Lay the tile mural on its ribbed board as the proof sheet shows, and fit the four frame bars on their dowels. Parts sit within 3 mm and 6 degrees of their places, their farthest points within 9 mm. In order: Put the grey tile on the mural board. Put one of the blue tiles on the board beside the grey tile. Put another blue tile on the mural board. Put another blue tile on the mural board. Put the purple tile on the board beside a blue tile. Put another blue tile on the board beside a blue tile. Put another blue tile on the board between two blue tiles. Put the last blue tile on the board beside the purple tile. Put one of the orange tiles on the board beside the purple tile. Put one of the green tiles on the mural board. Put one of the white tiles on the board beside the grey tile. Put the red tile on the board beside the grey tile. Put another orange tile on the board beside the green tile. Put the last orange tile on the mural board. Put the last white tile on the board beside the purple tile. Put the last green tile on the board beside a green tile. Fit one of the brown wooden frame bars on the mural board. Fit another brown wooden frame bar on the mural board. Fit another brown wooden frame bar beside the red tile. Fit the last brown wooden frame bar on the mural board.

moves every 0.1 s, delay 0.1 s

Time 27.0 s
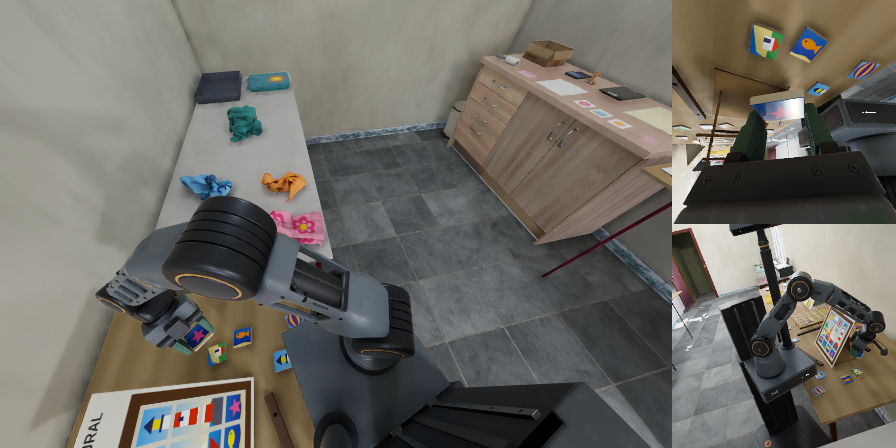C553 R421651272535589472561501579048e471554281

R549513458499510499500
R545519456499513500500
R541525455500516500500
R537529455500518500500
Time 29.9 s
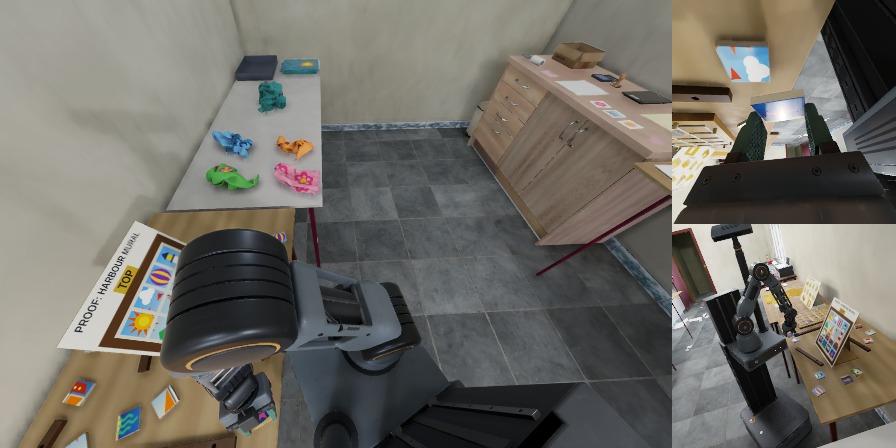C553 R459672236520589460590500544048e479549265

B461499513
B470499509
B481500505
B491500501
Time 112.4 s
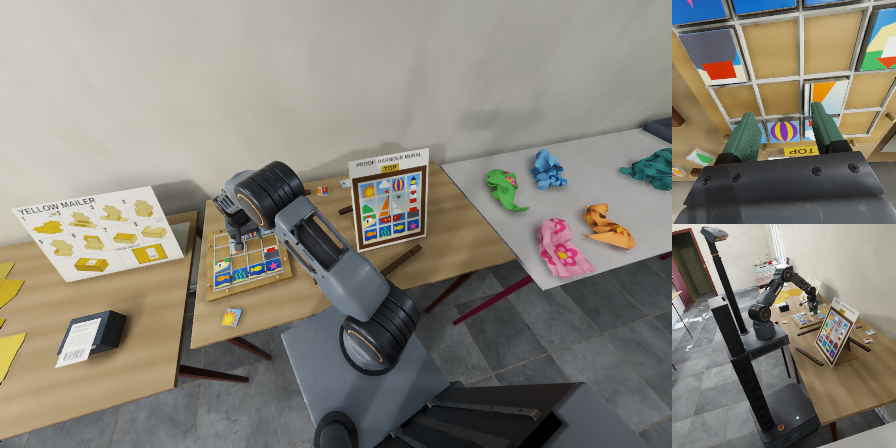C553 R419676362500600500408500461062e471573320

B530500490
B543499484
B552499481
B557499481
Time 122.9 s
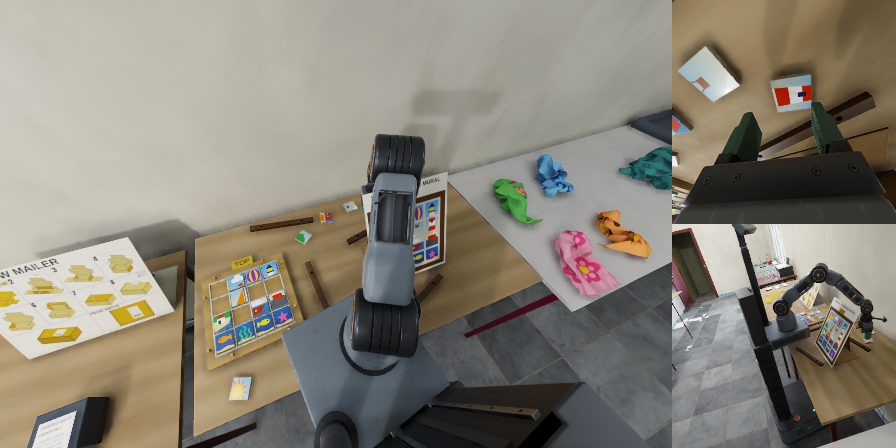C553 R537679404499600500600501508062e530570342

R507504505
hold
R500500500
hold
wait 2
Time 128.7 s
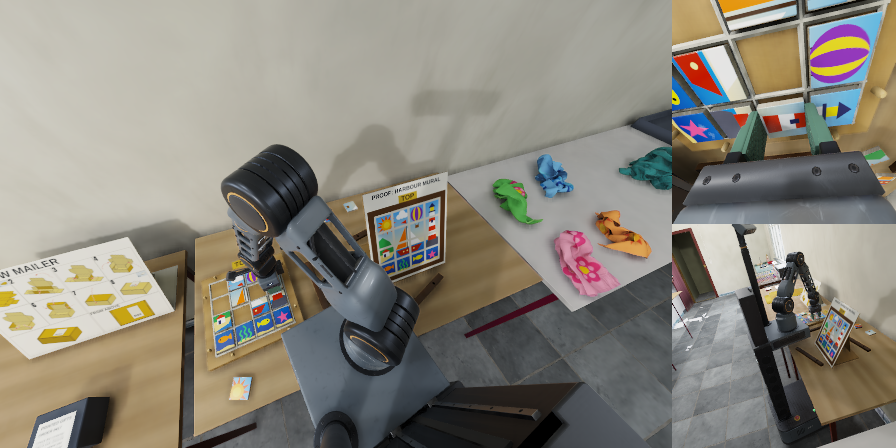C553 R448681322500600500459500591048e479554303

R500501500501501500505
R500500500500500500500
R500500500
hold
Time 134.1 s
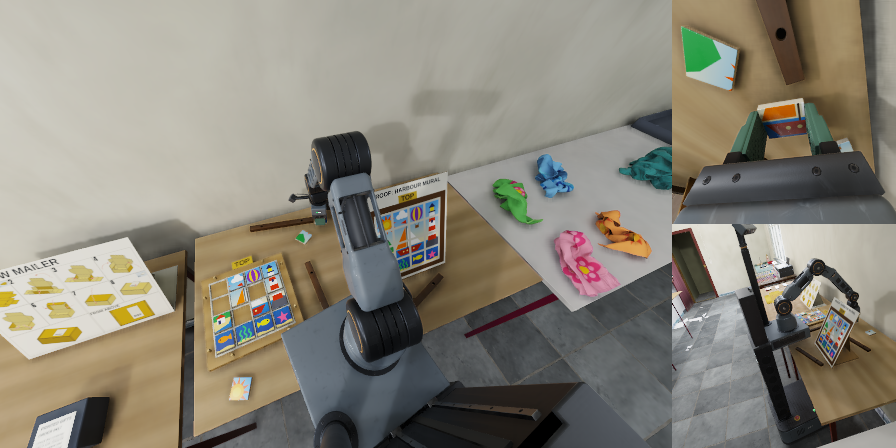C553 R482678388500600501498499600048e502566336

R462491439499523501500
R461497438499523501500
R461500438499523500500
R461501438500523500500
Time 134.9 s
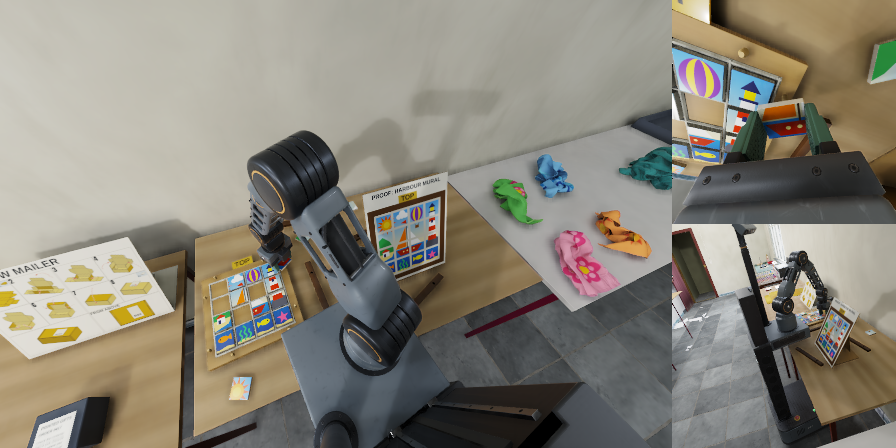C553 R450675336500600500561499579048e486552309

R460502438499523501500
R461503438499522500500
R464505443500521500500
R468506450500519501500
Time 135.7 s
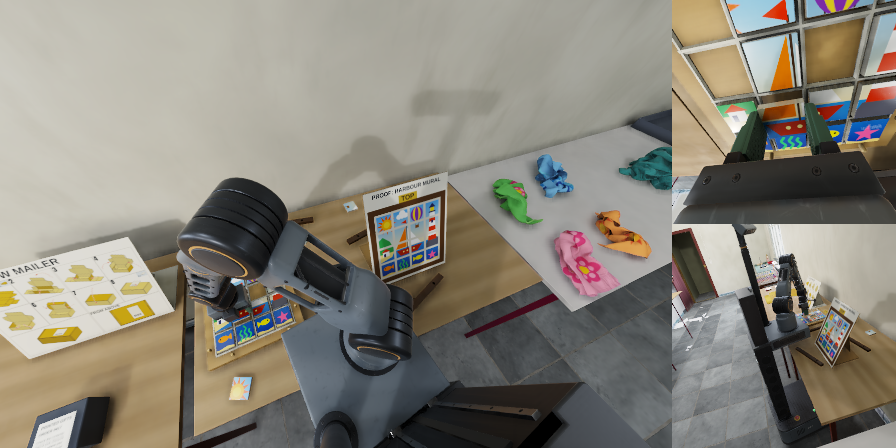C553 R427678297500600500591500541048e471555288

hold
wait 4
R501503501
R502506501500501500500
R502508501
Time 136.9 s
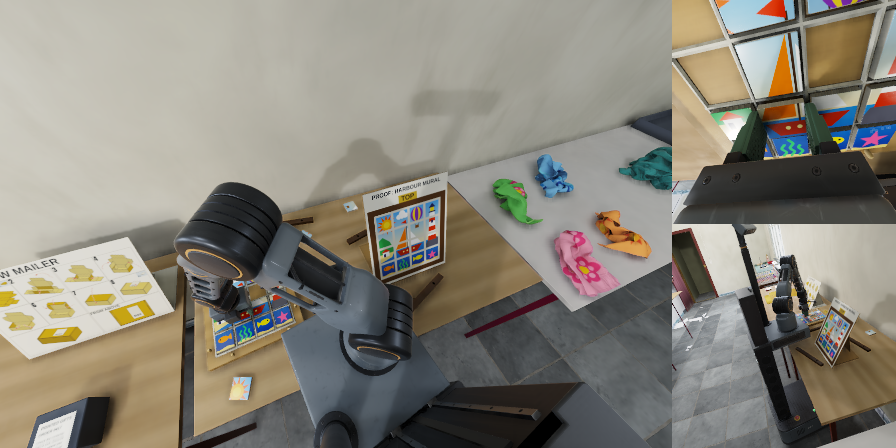C553 R427681297500600500592500540048e469557289

hold
hold
hold
hold
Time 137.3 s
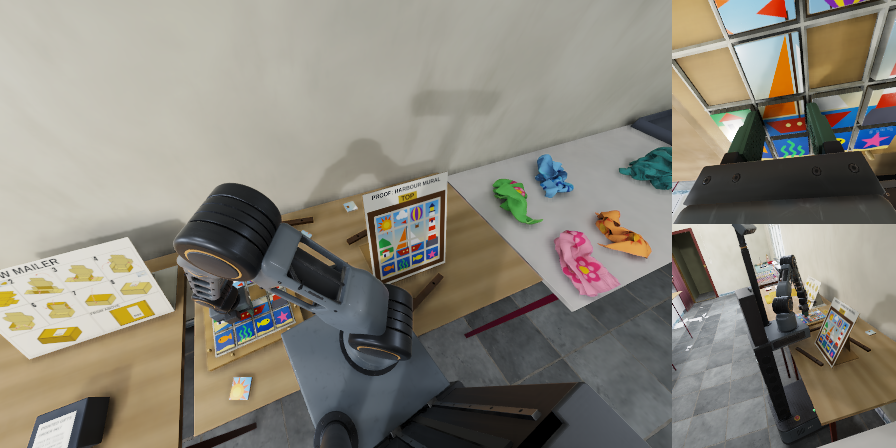C553 R427682297500600500592500540054e469558289

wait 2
R501497498
R502494494500501500500
R504490482500504500500
R506489468500508500508
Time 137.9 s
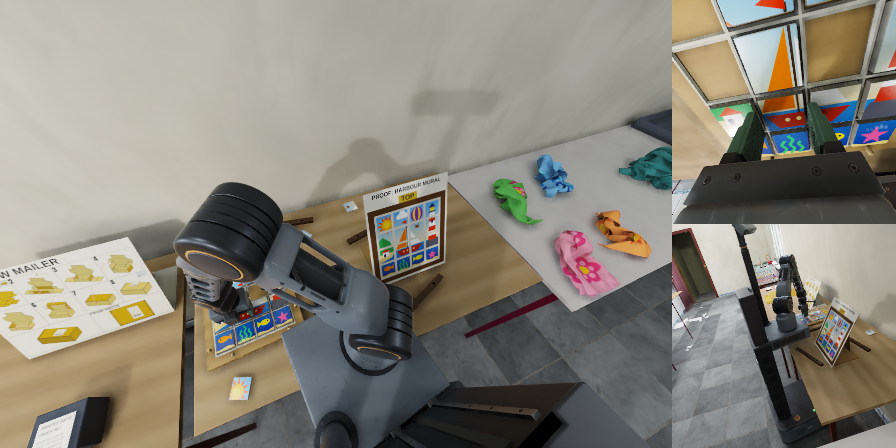C553 R428679294500600500593500538054e470556286

R509490453500511500500
R510493444500513501500
R511498441500514501500
R512503441500514500500
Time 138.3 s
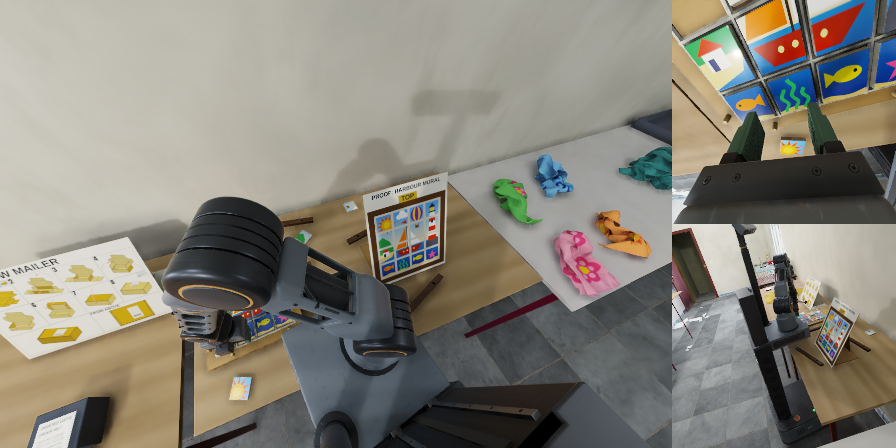C553 R432676272499600501598501520061e474552274

R511507444499513499500
R509509451499512500500
R506508466499509500500
R504506481499505500500
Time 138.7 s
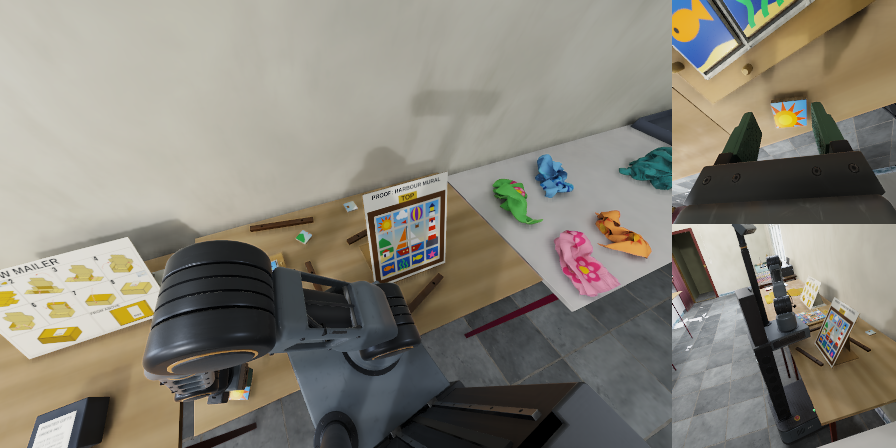C553 R437679253500600501600500505062e474553265

R501503493
R500501498
hold
hold
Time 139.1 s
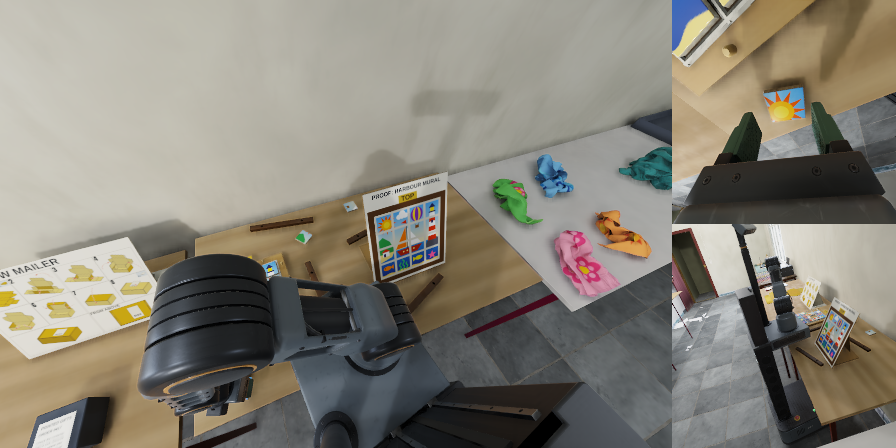C553 R437680250500600500600500502062e474554262

hold
R501507501
R502515501500501500500
R502517501
R501513500500500500481
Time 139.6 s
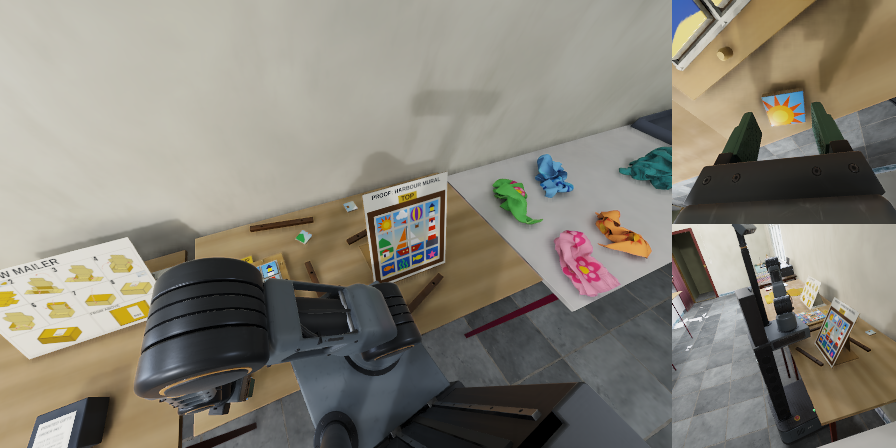C553 R438683250500600500600500501062e471556261

R500508500500500500500
R500504500
hold
hold
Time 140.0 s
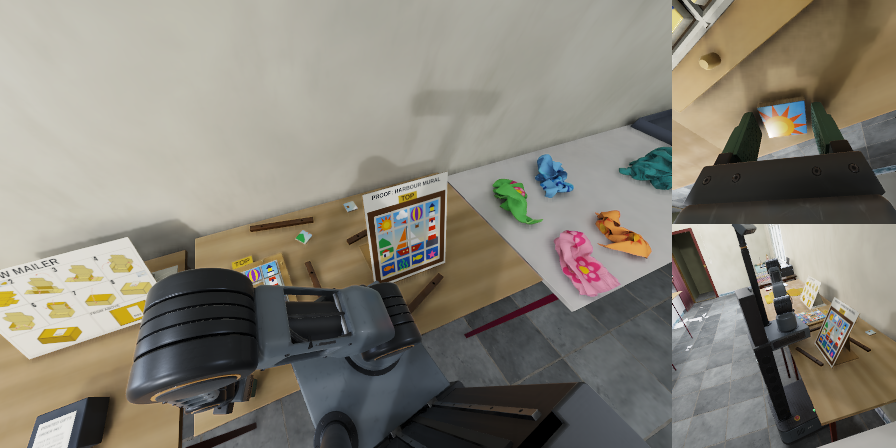C553 R438687250500600500600500501062e469559260

hold
hold
hold
hold
R499493501500499500500
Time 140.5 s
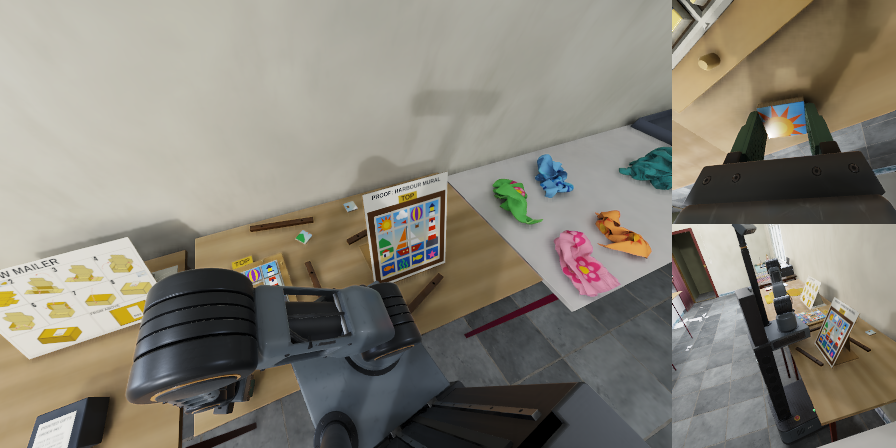C553 R438687250500600500600500501048e469559260

R498486505500496500500
R493479515500488500500
R487475526500479500500
R481477537500470500500
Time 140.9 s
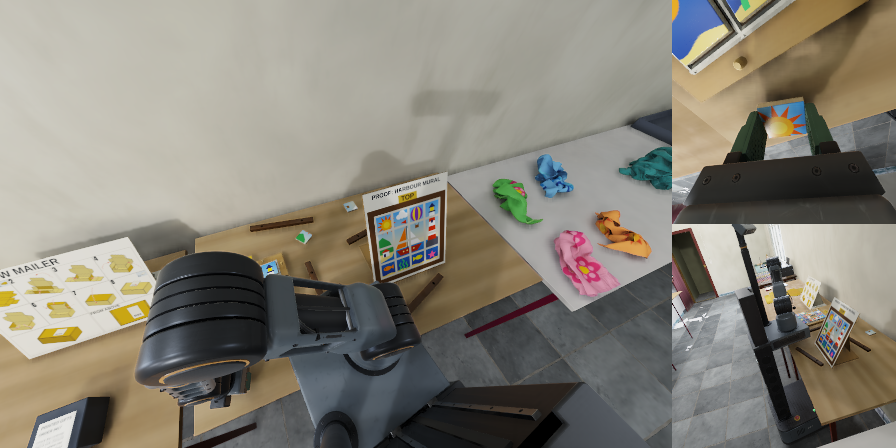C553 R434679256500600500598500518048e473554266

R478482544501463500500
R476490547501460500500
R476496548501460500500
R476500548501460500500
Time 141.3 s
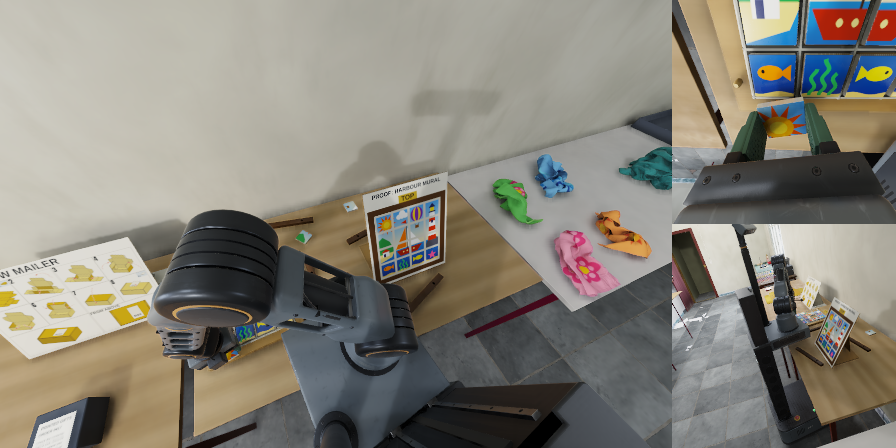C553 R426674273500600500578500562048e473553274

R476501548501460500500
R476500548501460500500
R476500548501459500500
R475502547501459500500
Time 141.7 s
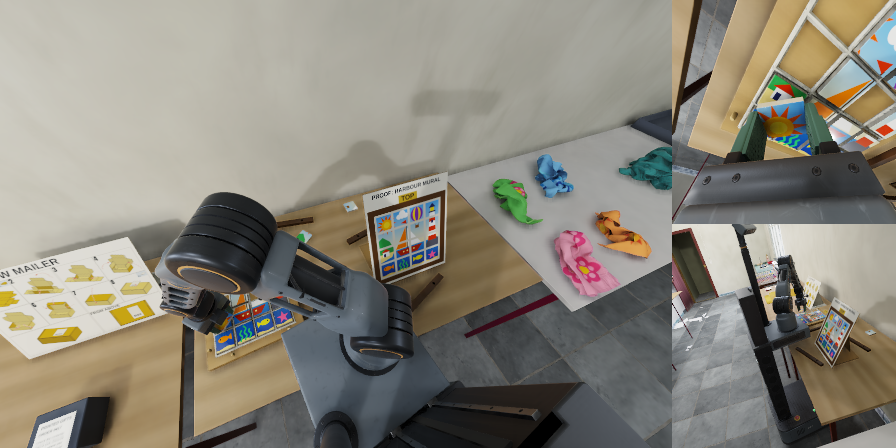C553 R414674295500600500524500597048e467558286

R476503546500460500500
R478505544500463499500
R481506539501467500500
R486506526501477500500
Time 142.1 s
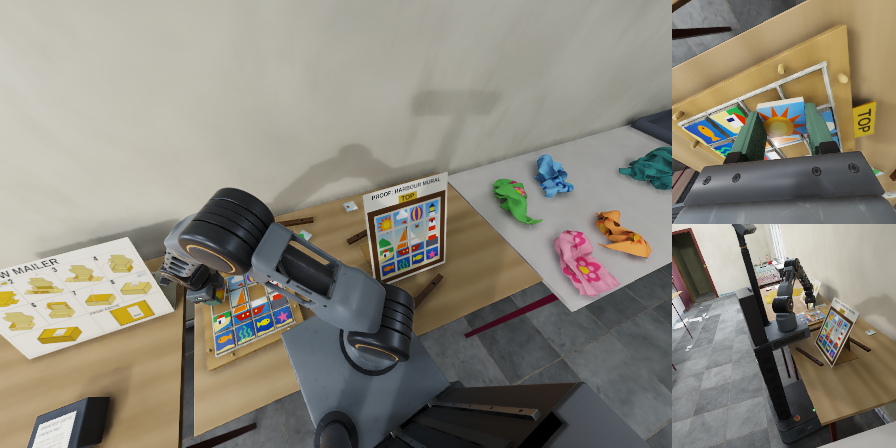C553 R405676312500600499475501597048e463565294

R492504514501487500500
hold
hold
R500500500
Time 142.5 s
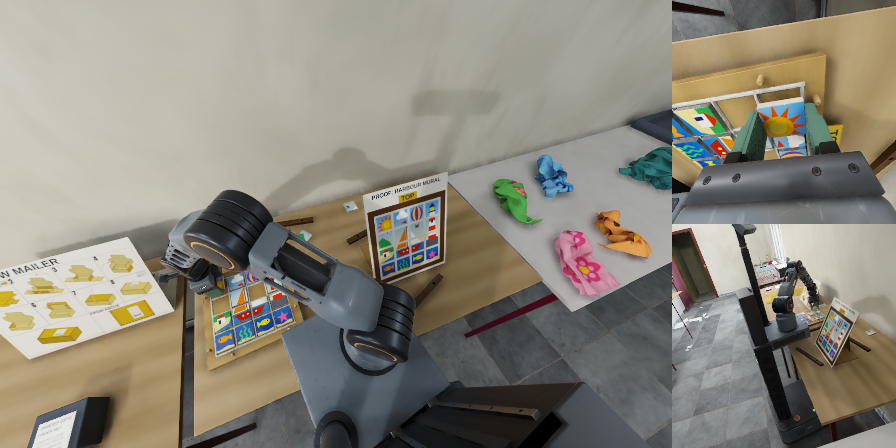C553 R402678317500600500459500591048e461569298

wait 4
R501504499
R501510499
R501512499
R500510500
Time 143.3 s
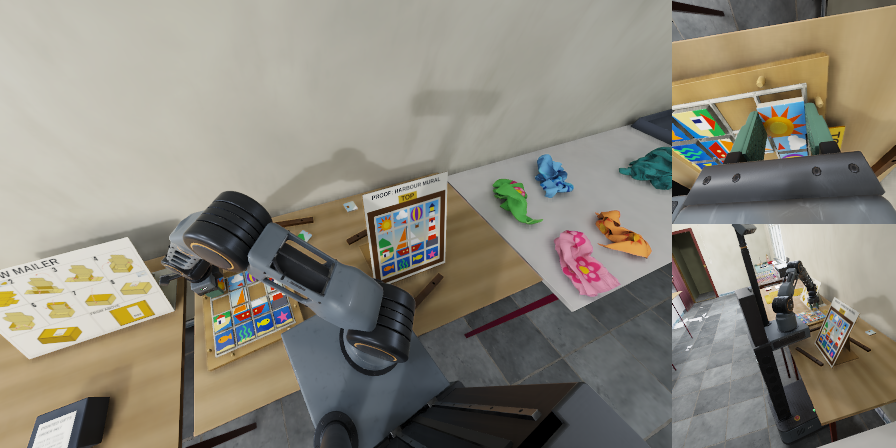C553 R402680317500600500459500591048e460570298

R500506500
R500504500499500500510
R500501500500500500506
hold
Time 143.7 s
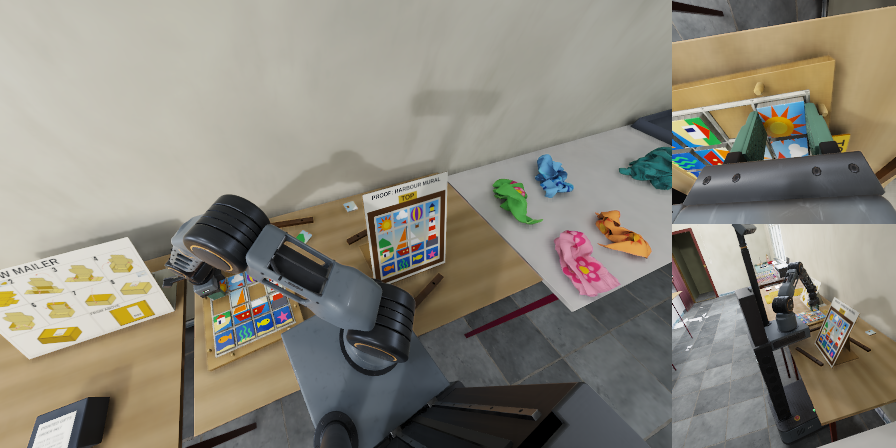C553 R402683317500600500459500591048e459572298

R500500500500500500500
hold
hold
hold
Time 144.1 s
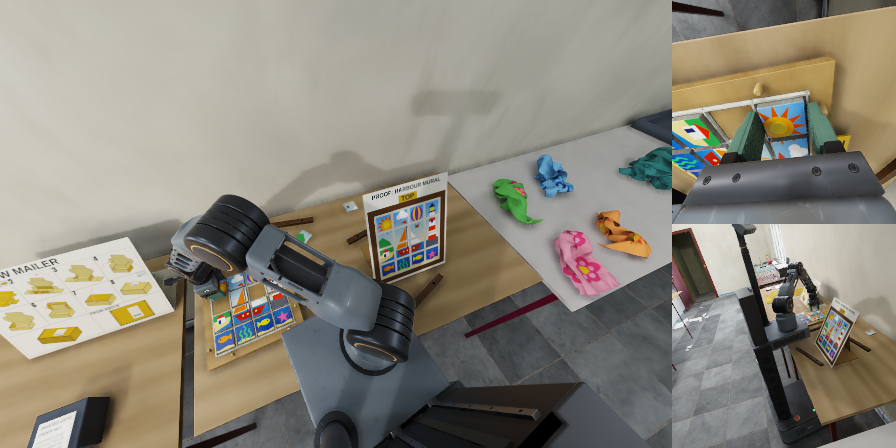C553 R402683317500600500460500591054e459572298

hold
R500496500
R501492501
R507488505
R515487512500500500508
R528488524
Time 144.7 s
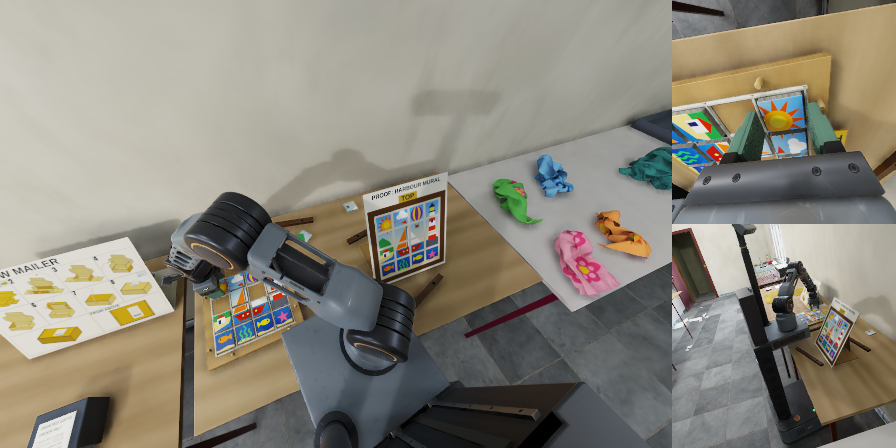C553 R404679318500600500459500591054e462568299

R541491535
R549495541
R552498543
R553500544
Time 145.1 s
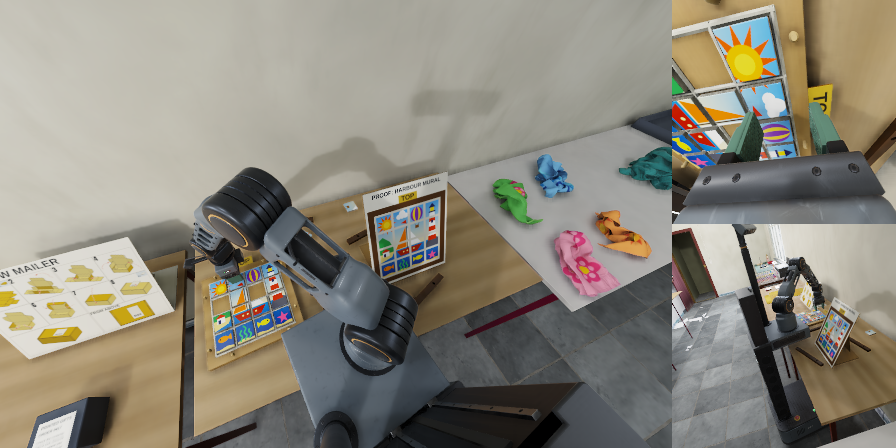C553 R421676333500600500460500591062e472561307

R553500544
R553500544
R552500545
R553501545
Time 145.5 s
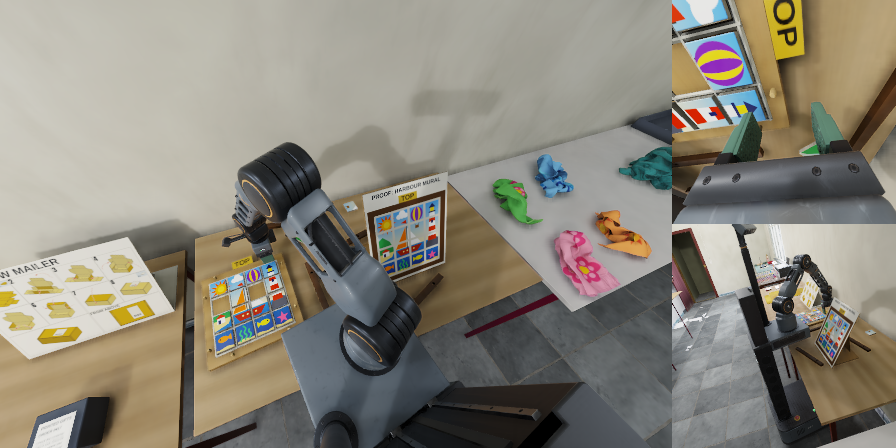C553 R441676350500600500460500591062e481559315

R553500544
R553500544
R552500545500499499500
R553500545
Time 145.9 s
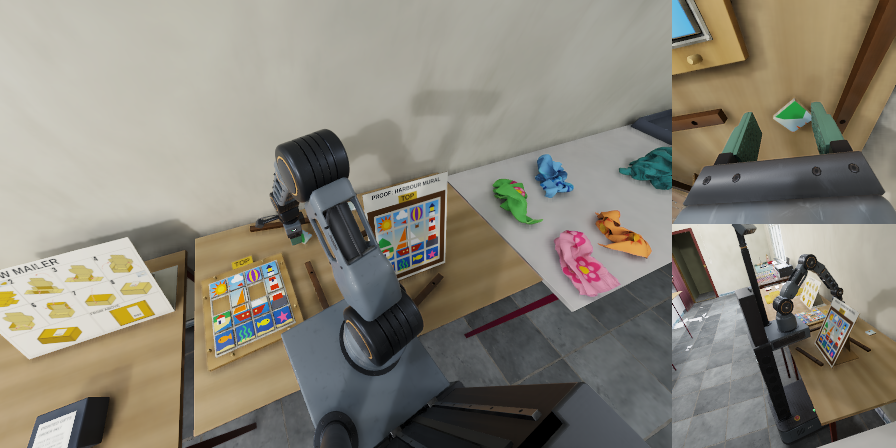C553 R463676369499600500460500591062e492559325

R553500545
R553500545
R553501545
R553503545
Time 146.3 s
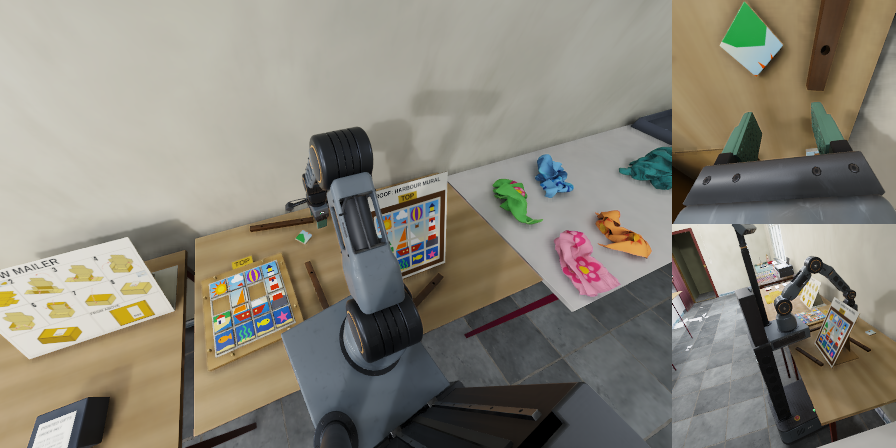C553 R487676391500600500459500591062e506565336

R552505544
R548507541
R542508536
R529508525
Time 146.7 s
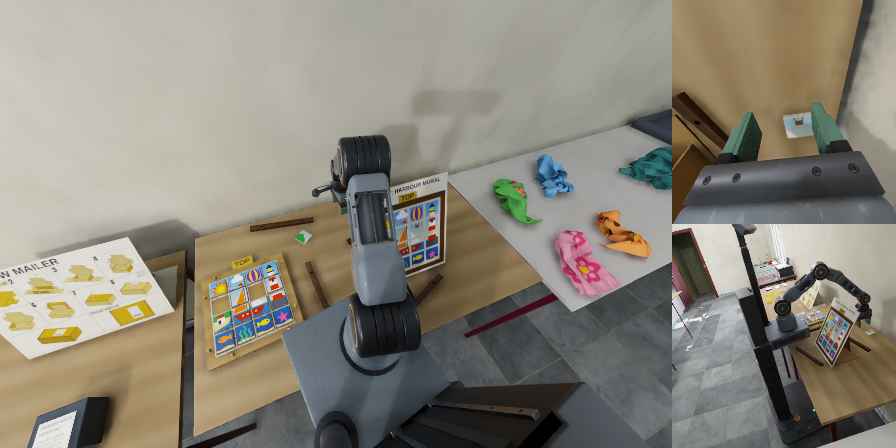C553 R506678407500600500459500591062e515572343

R516506515
R506503506
hold
hold
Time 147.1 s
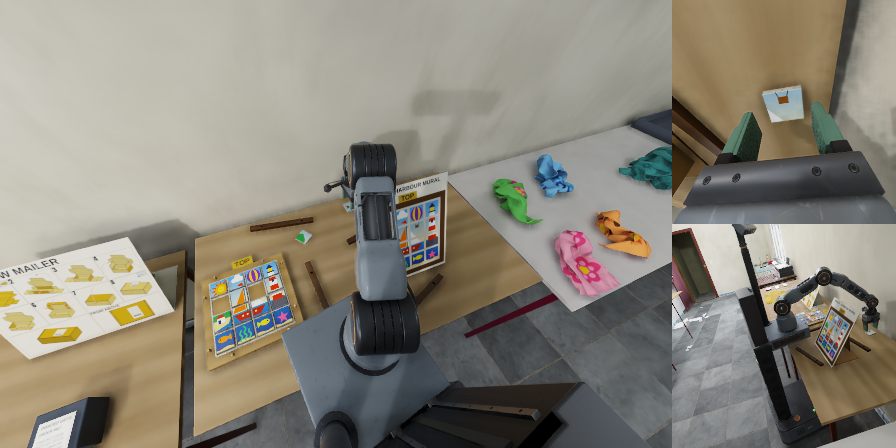C553 R515680414500600500459500591062e519578347

hold
hold
hold
R499508501
R499515502
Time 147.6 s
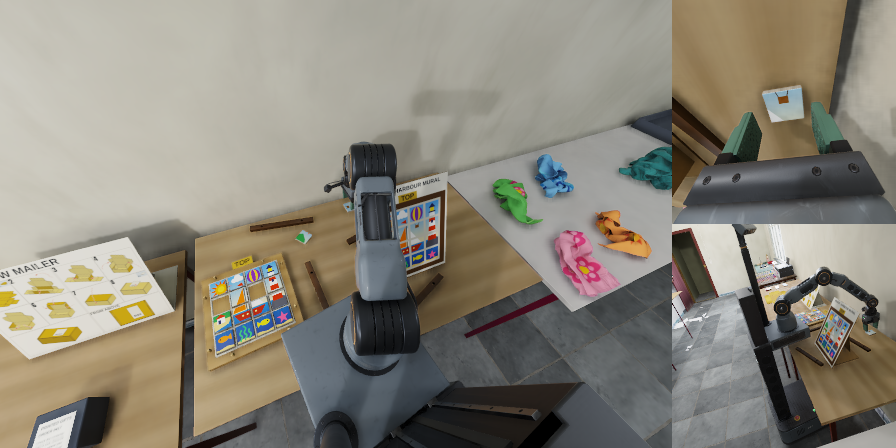C553 R514680414500600500459500591062e519578347

R499518501
R499514500500500500481
R500508500
R500504501
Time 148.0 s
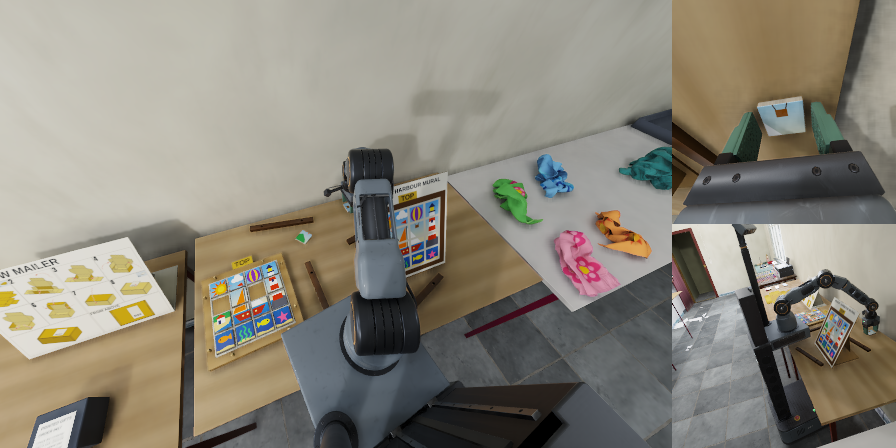C553 R514687414500600500459500591062e519582349

hold
hold
hold
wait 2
R499493498500501500500
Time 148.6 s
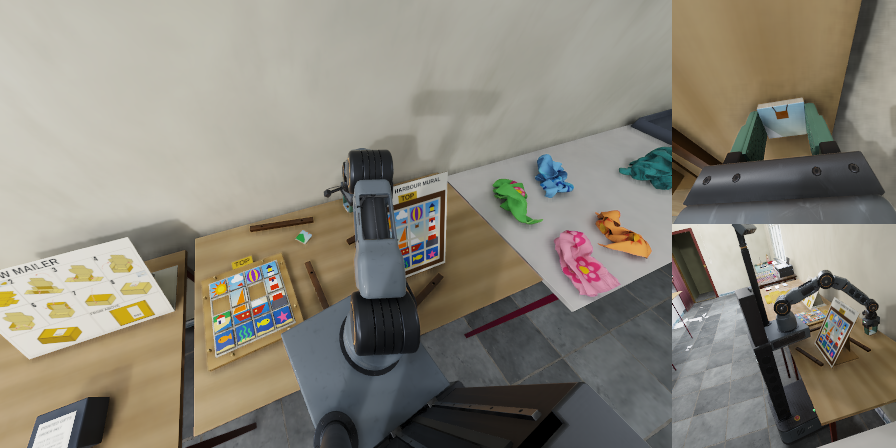C553 R514688415500600500459500591048e519583349

R496486494500503500500
R486478484500508500500
R476474471500513500500
R465476460500518500500
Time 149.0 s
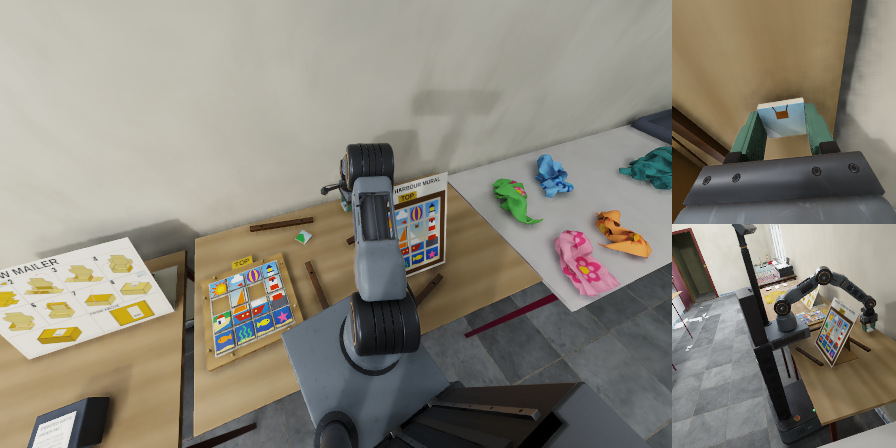C553 R510681410500600500466500594048e517577346

R459482451500522500500
R456491448500524500500
R455497447499525501500
R455500447499525501500
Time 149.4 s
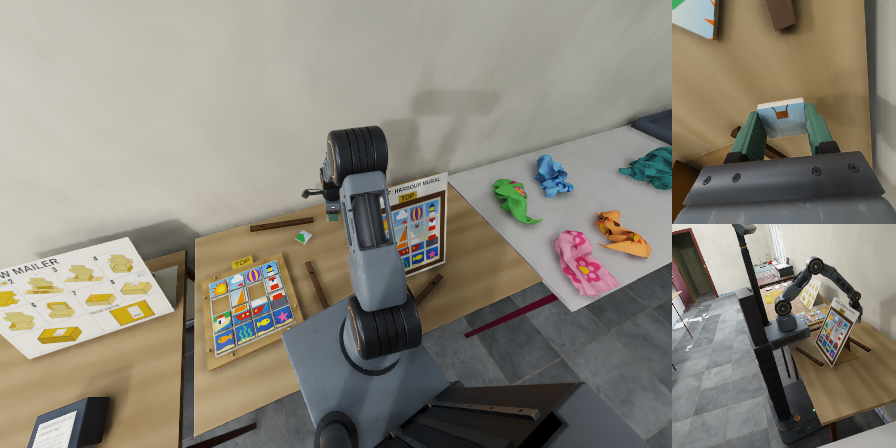C553 R494675389500600501498499600048e509562335

R455501447500524501500
R455501447500524500500
R455500447499525500500
R455500447499525501500
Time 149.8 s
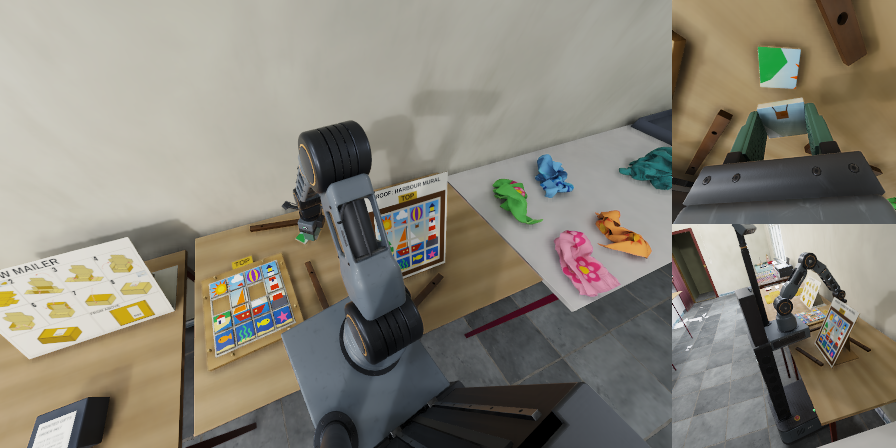C553 R475675367501600501533499594048e499555325

R455500447500525501500
R455500447500524501500
R455501447499524501500
R455502447499525501500
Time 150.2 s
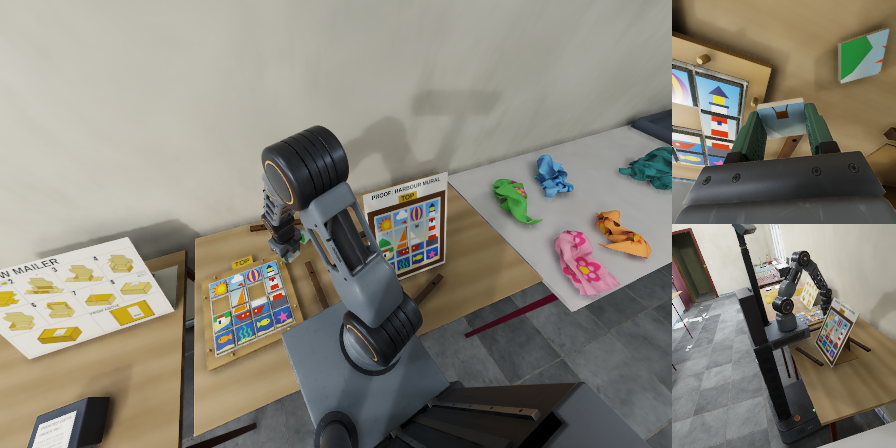C553 R457675344500600501564499577048e490552313

R455503448500525501500
R458505451500523500500
R463506457499520500500
R474506470499514501500
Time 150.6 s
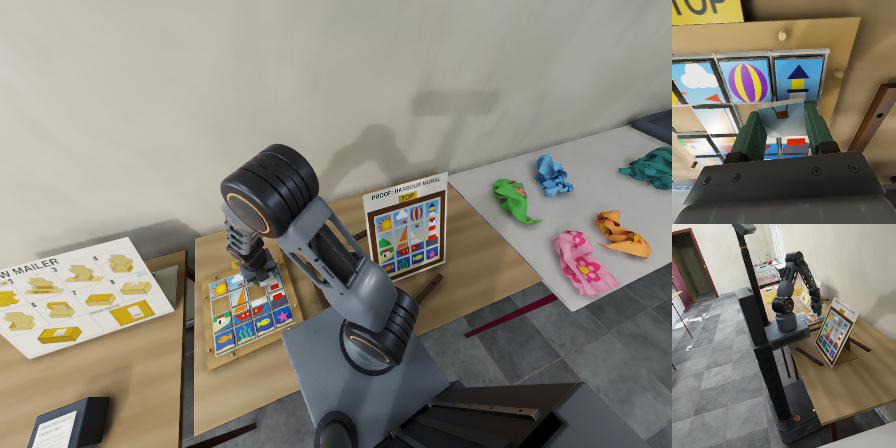C553 R440676323501600501587499550048e480553302

R485504483499508501500
R494502494
R498501498
hold
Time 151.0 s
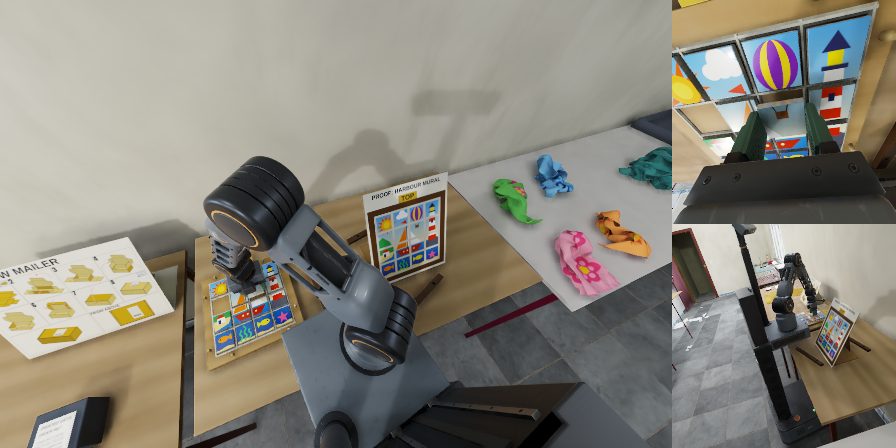C553 R434678316500600500591500541048e475555298

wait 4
R501503500500501500500
R502507500
R501508500
R500507500
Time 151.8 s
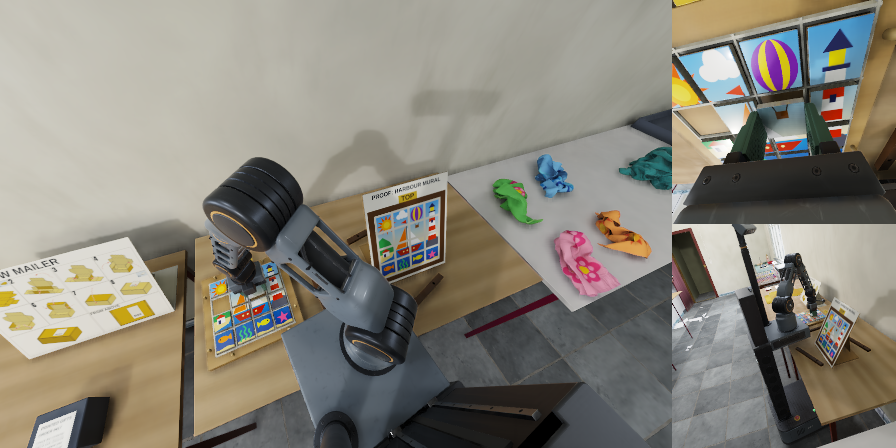C553 R434679316500600500592500540048e474556299

R500505500
R500503500500500500510
R500500501500500500506
hold
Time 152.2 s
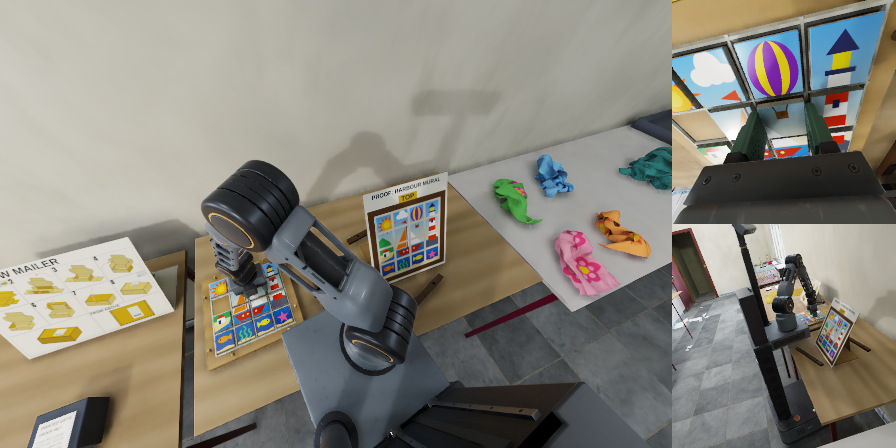C553 R434682316500600500592500540048e473557299

hold
hold
hold
hold
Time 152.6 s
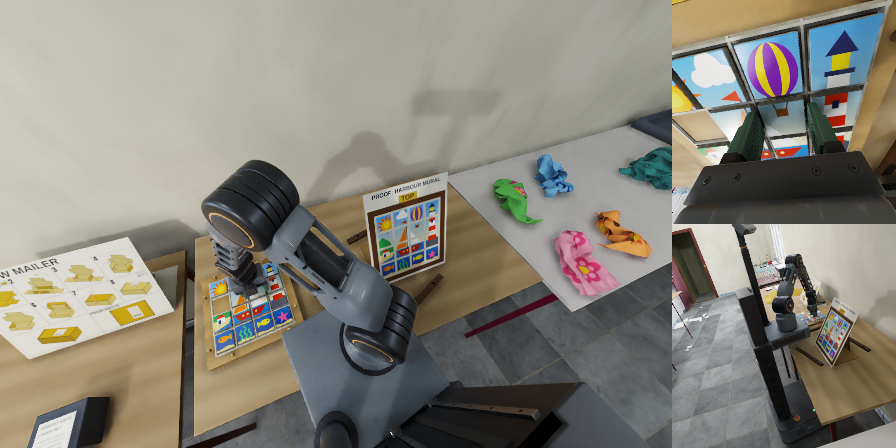C553 R434681316500600500592500540054e473557299

hold
R501497501
R504494505501499500500
R511491517501495500500
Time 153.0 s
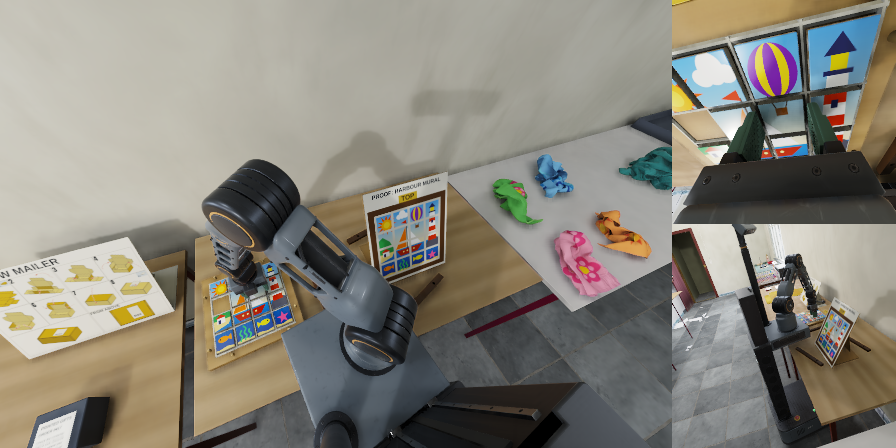C553 R435680317500600500591500541054e474556299

R519490531500490500508
R526490544500486500500
R531492552500483500500
R534496556500482499500
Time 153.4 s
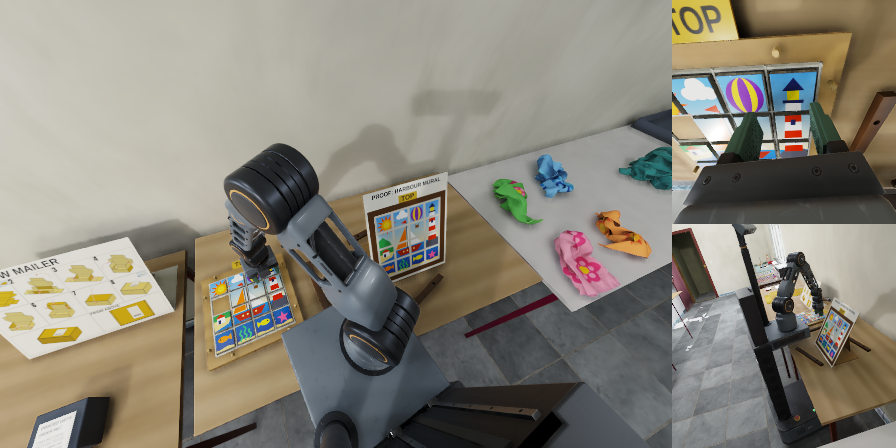C553 R443677331500600500584500554062e479554305

R534499557500482499500
R534502557500482499500
R534505556500483500500
R532507553501484500500
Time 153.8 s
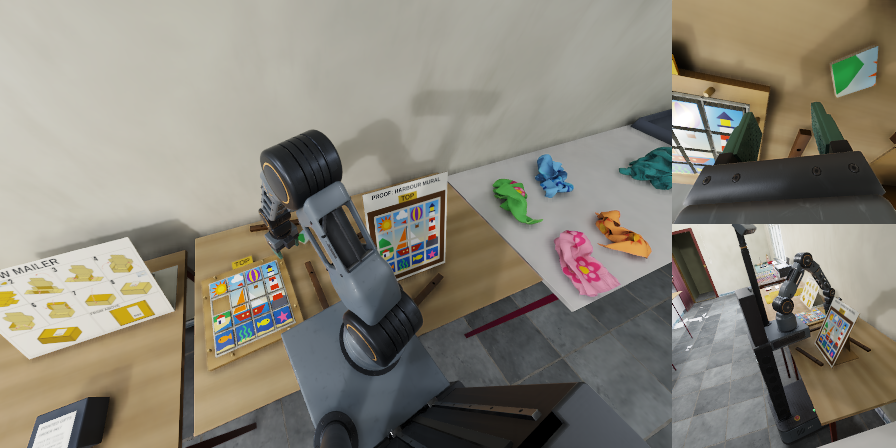C553 R459677358500600499564501576062e489557320

R528509547501485500500
R519508532501490499500
R510506517500495499500
R503503507
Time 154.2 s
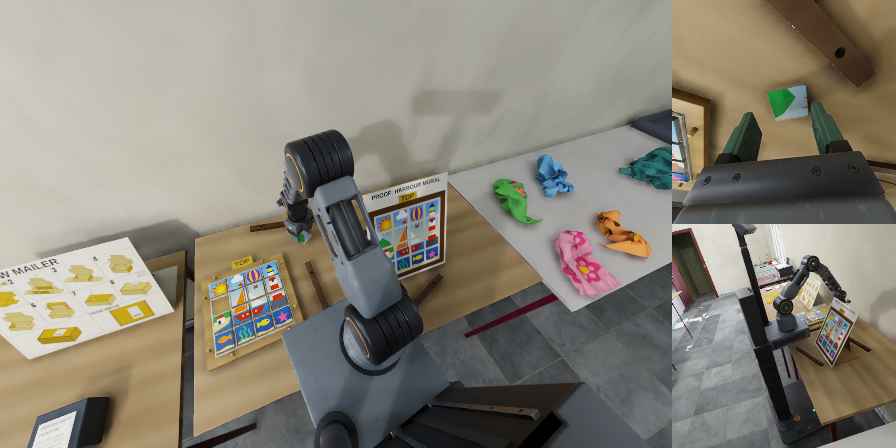C553 R467680372500600500552500585062e493562328

R501502502500499500500
hold
hold
hold
hold
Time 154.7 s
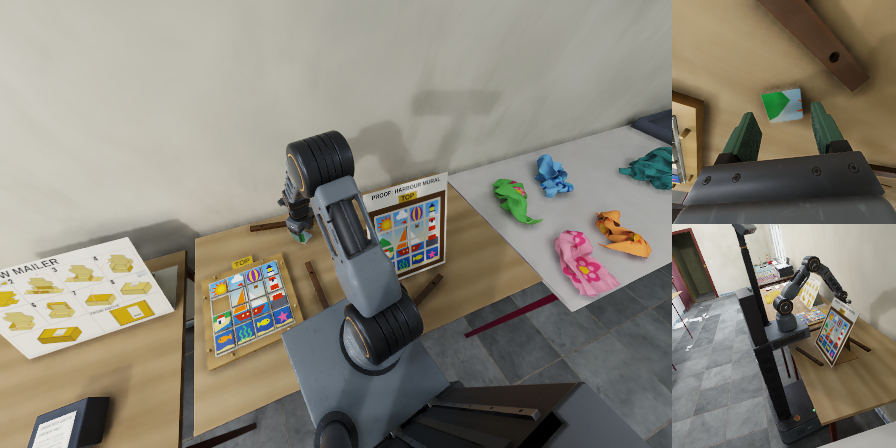C553 R467680373500600500551500586062e493562329

R499507500
R499514500
R499516500
R500513499500501500481
